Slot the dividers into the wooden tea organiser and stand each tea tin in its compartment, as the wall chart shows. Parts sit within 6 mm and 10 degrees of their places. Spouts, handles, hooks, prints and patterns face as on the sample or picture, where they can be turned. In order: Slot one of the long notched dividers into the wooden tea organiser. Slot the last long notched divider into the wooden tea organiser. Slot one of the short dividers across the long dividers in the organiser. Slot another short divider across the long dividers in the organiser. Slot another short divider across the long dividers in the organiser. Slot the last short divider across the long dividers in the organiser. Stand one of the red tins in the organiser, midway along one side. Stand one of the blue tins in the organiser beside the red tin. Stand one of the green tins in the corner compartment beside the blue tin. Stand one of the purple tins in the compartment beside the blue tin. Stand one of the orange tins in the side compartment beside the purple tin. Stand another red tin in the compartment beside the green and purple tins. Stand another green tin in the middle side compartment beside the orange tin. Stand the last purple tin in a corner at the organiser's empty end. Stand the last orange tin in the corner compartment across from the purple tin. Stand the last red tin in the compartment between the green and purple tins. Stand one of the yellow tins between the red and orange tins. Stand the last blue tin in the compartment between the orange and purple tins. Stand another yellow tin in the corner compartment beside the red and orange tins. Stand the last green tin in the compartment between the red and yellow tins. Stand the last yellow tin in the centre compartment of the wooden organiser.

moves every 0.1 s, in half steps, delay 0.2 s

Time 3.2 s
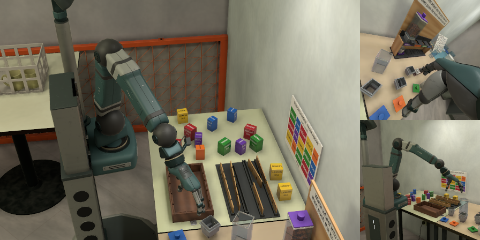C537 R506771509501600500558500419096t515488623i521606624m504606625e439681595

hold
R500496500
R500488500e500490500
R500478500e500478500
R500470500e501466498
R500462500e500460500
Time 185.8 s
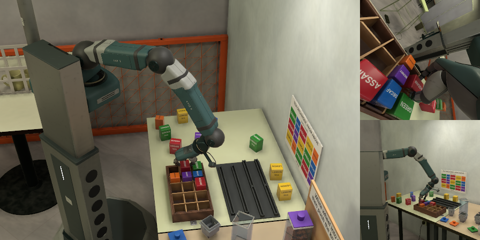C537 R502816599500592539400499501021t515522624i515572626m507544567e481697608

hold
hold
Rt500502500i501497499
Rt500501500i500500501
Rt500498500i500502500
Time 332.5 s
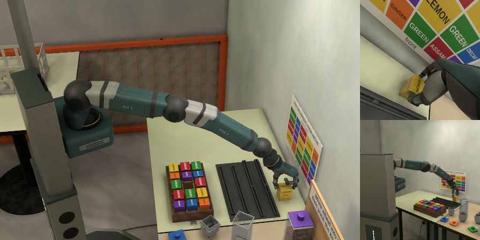C537 R602821571500600496600500495032t515514624i515579625m507543574e494729579

Rt500501500i500499500
Rt500505499i500496499m500500498
Ri501496499m500500497
Rt501506499i501494499m500500497
Rt500505500m500500497
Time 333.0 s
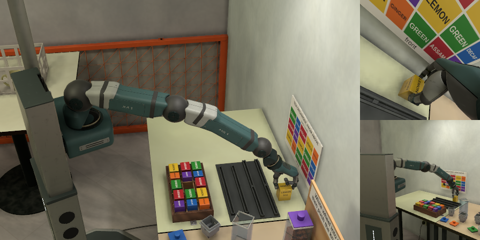C537 R602821571500600496600500495030t515515624i515576625m507543572e494729579

Rm500500497
Rm500500497
hold
R499500502494492500500m500501498
R499502504486480499500
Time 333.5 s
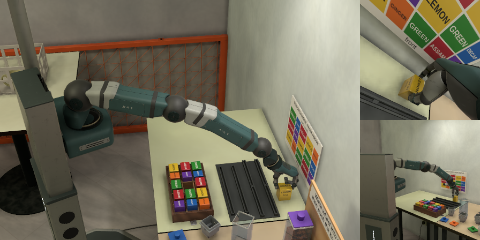C537 R602821571500600496600500495030t515515624i515576625m507543568e494729579

R498504506475468497500
R498504506467458496500
R498506506462454493500
R495506507461454489500
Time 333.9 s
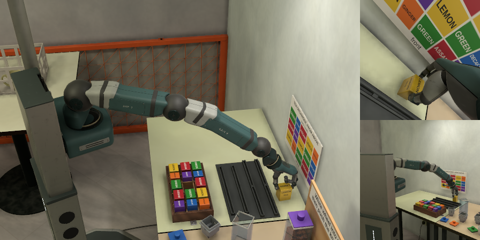C537 R602821571504598483599499514030t515515624i515576625m507544567e494727580

R493506506461456485500
R493508506460458482500
R492508503459462477500
R492508503461466474500
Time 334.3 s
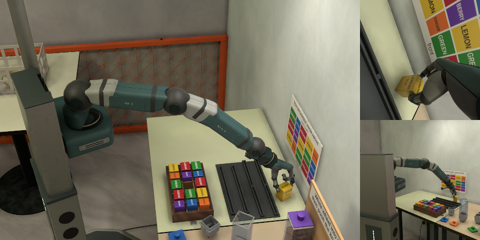C537 R602821571523588459589499546030t515515624i515576625m507544567e495721582

R494508504468476477500
R495506502479484483500
R498504499488492491500
hold
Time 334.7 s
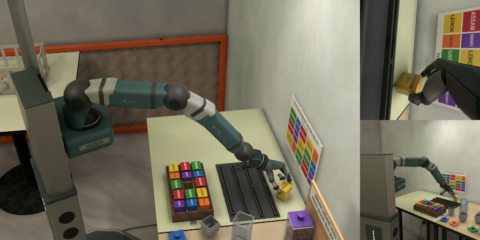C537 R601822572547570446576500565030t515515624i515576625m507544567e495720583

hold
Rt501505500i500496500
Rt501502500i500498500
Rt500499500i500501500
R500502500t500497500i500503500
Rt500495500i500505500
Rt500494500i500507500m500499503
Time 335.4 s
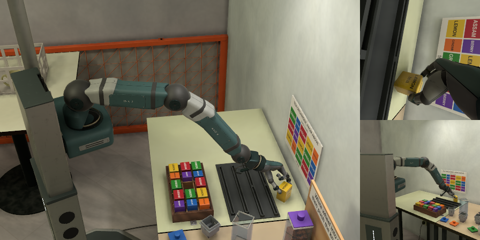C537 R601822572549567444575500566031t515514624i515577625m507544567e495720583

Rt500496500i500505500m500499505
Rm500500505
R500498500m500500504
R500482500t501500500m500500503
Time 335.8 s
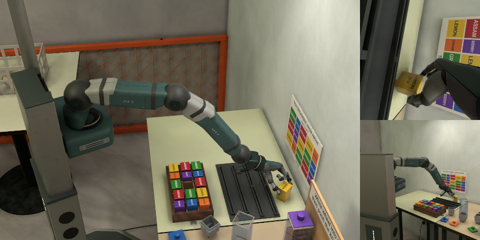C537 R601822572549567444575500566039t514509624i515584625m507543570e495720583

R500464500504502500500
R501454498520514499500t500501500
R502454494539528498500t500503500i500496500
R502464494552536499500t500504500i500495500
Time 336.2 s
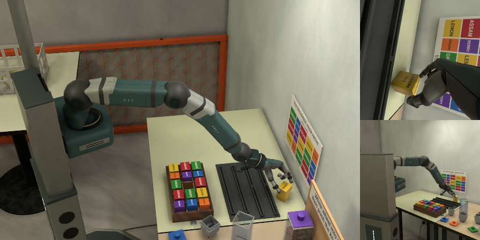C537 R601817572549568445576498565040t515509624i515584625m507543574e495714583

R502476494556540499500t500504500
R502484494557540497500t500501500i500499500
R503488493559542498500t500504500i500495500m500500499
R501492492559542498500t500499500i500499500m499500500
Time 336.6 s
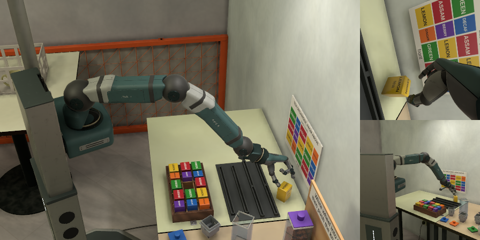C537 R601811571537586464590476537034t515512624i515579625m507543574e494709581

R501494492557542497500t500504500i500495500m500500499
R501496492558542495500t500501500i500502500m500500501
R499498491558542495500t500501500
R497500492558542495500
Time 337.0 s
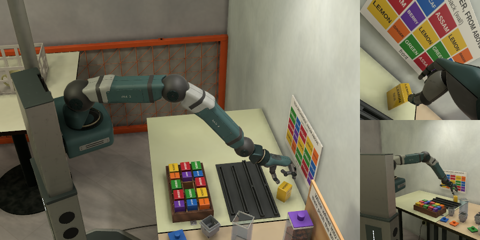C537 R601809571533594494594467494030t515514624i515576625m506543573e494708578

R498500493558542495500
R498502493558542495500
R497504492558542495500
R497508492553540495500
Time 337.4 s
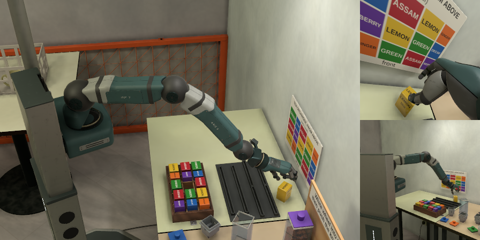C537 R601809570539589523584475452031t515515625i515579625m506543574e493708576

R496512494547534495500
R497518497532524495500
R499524497518512498500
R501522498507506498500
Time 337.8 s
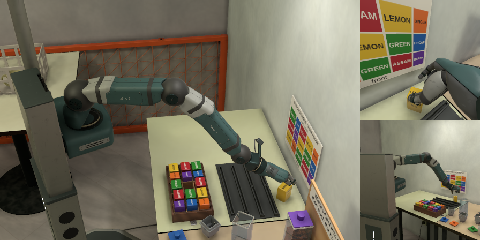C537 R601811570551575542567496425031t515515625i515579625m506543574e494711576

R498514499
R500504500500500500500
hold
R500500500
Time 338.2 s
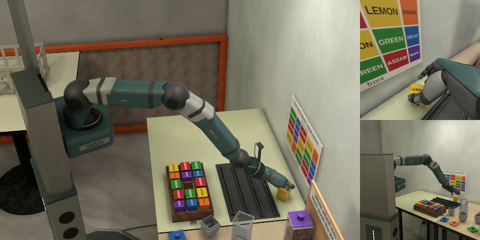C537 R601814570554572544564500423031t515515625i515579625m506543574e494714576

hold
hold
R500510500501502498500
R500524500503502497500
R500530500503502497500
